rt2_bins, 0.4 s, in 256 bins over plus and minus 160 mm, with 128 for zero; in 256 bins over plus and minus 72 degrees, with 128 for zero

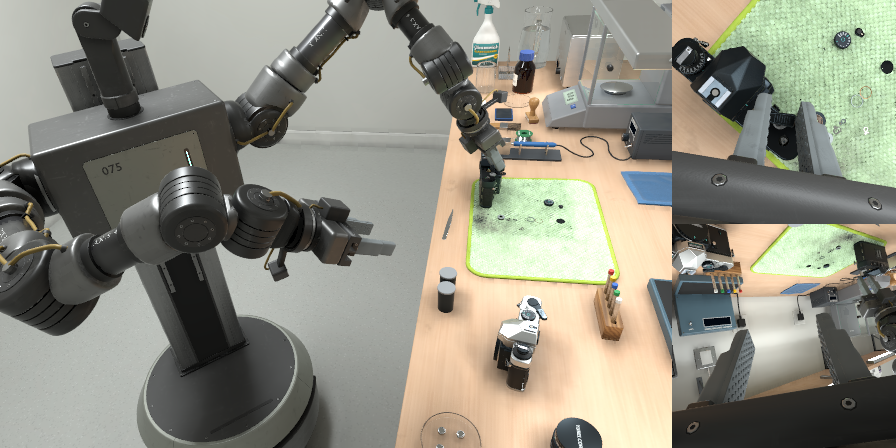R 550 249 248, 3 86 -51, -100 3 -1, 52. L 335 729 115, 12 48 -87, 97 -24 0, 22. Camera 1049 -57 704, -73 35 -59, 50 86 -10

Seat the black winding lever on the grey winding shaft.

0 128 128 128 128 128 128 134 111 117 122 128 128 128 216
